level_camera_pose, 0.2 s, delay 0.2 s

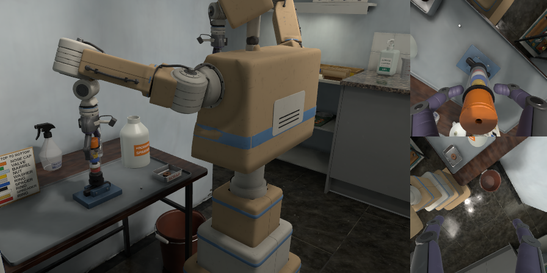R 54 244 1445, 0 100 0, -21 0 98, 126, tips 0 -74 146, 0 74 147. L -371 480 1065, 0 100 0, 3 0 -100, 50, tips 0 33 131, 0 -33 132. Base. Camera 645, 1 35 94, 100 -2 0
R513561611500600500479500598126t500500500i500500500 L407620516500600500503500400050t500500500i500500500 B500500500

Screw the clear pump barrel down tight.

L407620516500600500583500444050
